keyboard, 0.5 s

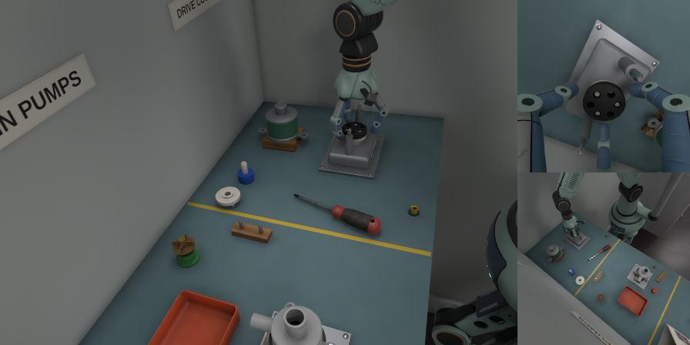R 170 513 797, 1 100 -1, -93 1 38, 74, tips 0 -45 146, 39 23 146, -39 22 146. Base. Camera 1473, -7 62 78, 99 11 0

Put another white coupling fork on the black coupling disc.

> a11 r75 s5 q2 z6
